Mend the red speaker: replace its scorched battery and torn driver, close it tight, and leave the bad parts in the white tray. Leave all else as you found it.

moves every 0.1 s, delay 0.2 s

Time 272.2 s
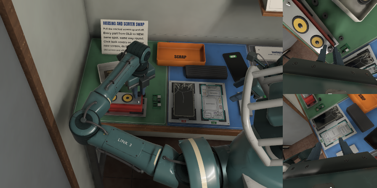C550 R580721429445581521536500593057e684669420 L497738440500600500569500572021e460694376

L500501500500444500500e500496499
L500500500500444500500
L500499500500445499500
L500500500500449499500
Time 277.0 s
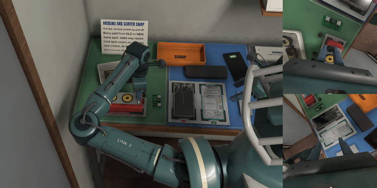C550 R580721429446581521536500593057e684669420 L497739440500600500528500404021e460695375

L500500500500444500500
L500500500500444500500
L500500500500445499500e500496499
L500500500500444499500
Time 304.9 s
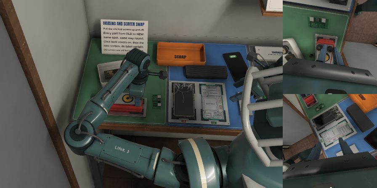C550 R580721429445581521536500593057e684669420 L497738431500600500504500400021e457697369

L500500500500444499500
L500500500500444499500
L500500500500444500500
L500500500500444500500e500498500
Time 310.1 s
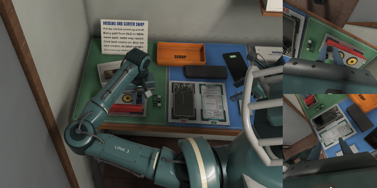C550 R580721429445581521536500593057e684669420 L497738431500600500406500466021e457698369

L500500500500444499500
L500499500500444500500
L500500500500444500500e500498500
L500500500500444500500
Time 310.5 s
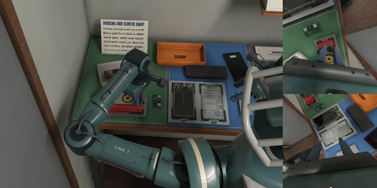C550 R580721429445581521536500593057e684669420 L497738431500600500463500407021e457698369

L500500500500444499500
L500500500500445499500
L500500500500445500500e500495499
L500500500500444500500
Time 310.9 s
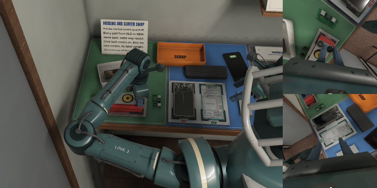C550 R580721429445581521536500593057e684669420 L497738431500600500544500410021e457697369

L500500500500444500500
L500500500500444499500
L500500500501444499500
L500500499500444500500
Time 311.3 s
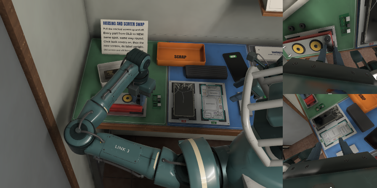C550 R580721429445581521536500593057e684669420 L497738431500600500596500472021e457696369

L500500499500444500500e500496499
L500500500500445500500
L500500500500444499500
L500500501500444499500
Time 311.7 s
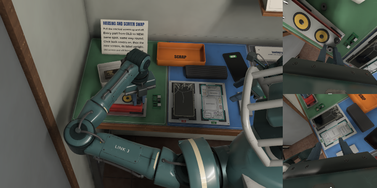C550 R580721429445581521536500593057e684669420 L497738431500600500585501552021e457695369

L500500500501444500500
L500500500501444500500e500497499
L500500500500444499500
L500500500500444499500
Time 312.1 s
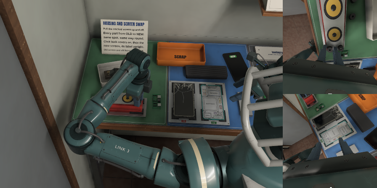C550 R580721429445581521536500593057e684669420 L497739431500600500518500598021e457695368

L500500500500448500500
L500500500500467500500
L500500500500492500490
L500500500500522500500
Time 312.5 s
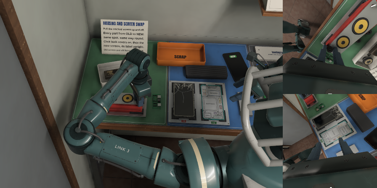C550 R580721429445581521536500593057e684669420 L497738431500600500450500587021e457695369

L500500500500544500500e500497499
L500500500500554500500
L500500500500556501500
L500500500500556501490
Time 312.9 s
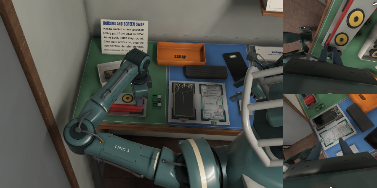C550 R580721429445581521536500593057e684669420 L497738431500600500501500600017e457695368

L500500500500556501500
L500500500500556500500
L500500500500556501500e500500500
L500500500500556501500
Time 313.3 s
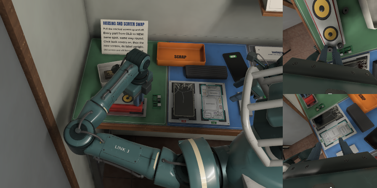C550 R580721429445581521536500593057e684669420 L497739431500600500575500566016e457696369

L500500500500556501500
L500500500500556501500e501498501
L500500500500556501500
L500500500500555501500
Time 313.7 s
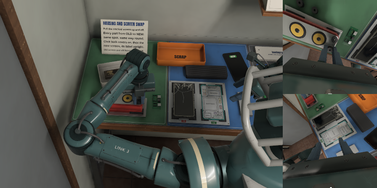C550 R580721429446581521536500593057e684669420 L497739431501600500599500488016e457696368

L500500500500556501500
L500500500500556502500
L500500500500556502500
L500500500500555501500e500498500
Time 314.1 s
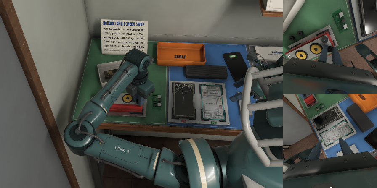C550 R580721429445581521536500593057e684669420 L497739431501600500558499419016e457697369

L500500500500556501500
L500500500501556501500
L500500500500556501500
L500500500500556501500
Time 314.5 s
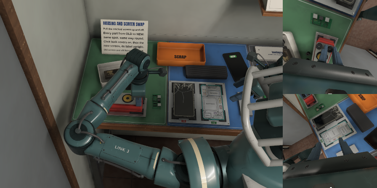C550 R580721429445581521536500593057e684669420 L497739431500600500479500402016e457697369

L500500500500556500500e500498499
L500500500500555500500
L500500500500555500500
L500500500500556501500
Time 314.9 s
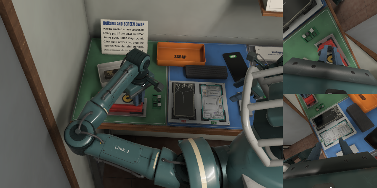C550 R580721429445581521536500593057e684669420 L497739431500600500413500450016e457697369

L500500500500552501500
L500500500500533500500
hold
hold
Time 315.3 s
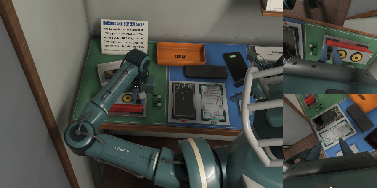C550 R580721429445581521536500593057e684669420 L497739431500600500402500517016e457698369

hold
L500500500500477500510e500495499
L500500500500454500505
L500500500500444500500
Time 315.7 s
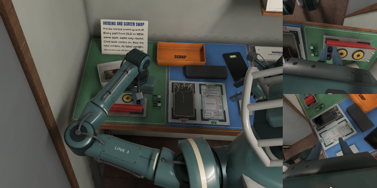C550 R580721429445581521536500593057e684669420 L497739431500600500400500506022e457698369

L500500500500444500500
L500500500500444500500
L500500500501444500500
L500500500501445500500e500497499
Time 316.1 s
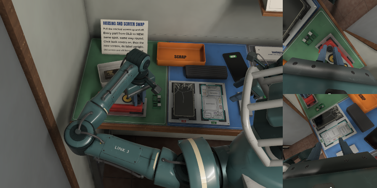C550 R580721429445581521536500593057e684669420 L497739431500600500429500430021e457698369

L500500500500445499500
L500500500500444499500
L500500500500444500500
L500500500500444500500e500498500
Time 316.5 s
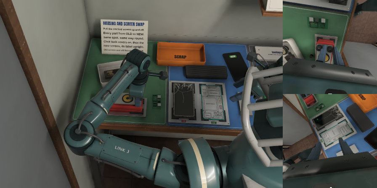C550 R580721429445581521536500593057e684669420 L497739431500600500503500400021e457697369

L500500500500444499500
L500500500500444499500
L500500500500444500500
L500500500500445500500e500498500
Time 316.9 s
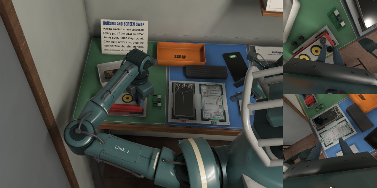C550 R580721429445581521536500593057e684669420 L497739431500600500577500436021e457697369

L500500500500444500500
L500500500500444499500
L500500500501444499500e500496498
L500500500501444500500
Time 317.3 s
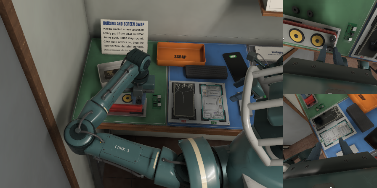C550 R580721429445581521536500593057e684669420 L497739431500600500599500514021e457697369

L500499500500445500500
L500500500500445499500
L500500500500444499500
L500500500500444500500
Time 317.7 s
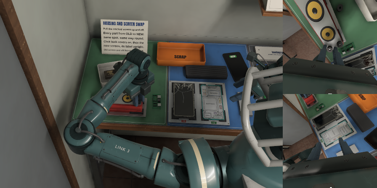C550 R580721429445581521536500593057e684669420 L497739431500600500556500583021e457696369

L500500500500444500500e500498500
L500500500501444500500
L500500500501448500500
L500500500500468499500
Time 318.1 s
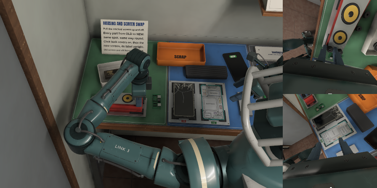C550 R580721429445581521536500593057e684669420 L497739431500600500476500597021e457695369

L500500500500492499490
L500500500500521500500e501497501
L500500500500544501500
L500500500500554501500
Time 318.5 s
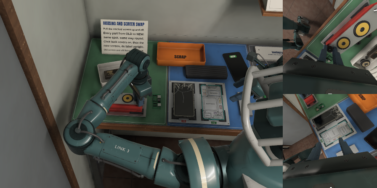C550 R580721429445581521536500593057e684669420 L497739431500600500462500592017e457695368

L500500500500556501500
L500500500500556500500
L500500500500556500490e500498499
L500500500500557501500
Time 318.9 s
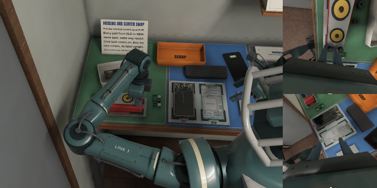C550 R580721429445581521536500593057e684669420 L497739431500600500541500591017e457696369

L500500500500556501500
L500500500500556501500
L500500500500556501500
L500500500500556501500e500499500
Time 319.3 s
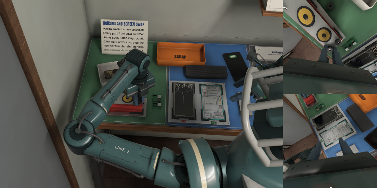C550 R580721429445581521536500593057e684669420 L497739431500600500595500530017e457696368

L500500500500555501500
L500500500500555501500
L500500500500556501500
L500500500500556502500
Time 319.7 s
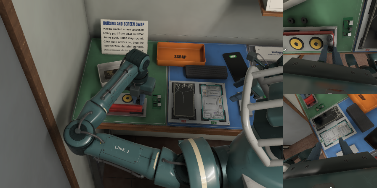C550 R580721429445581521536500593057e684669420 L497739431501600500586499450017e457697369

L500500500501556502500e500497499
L500500500501556501500
L500500500500556501500
L500500501500556501500
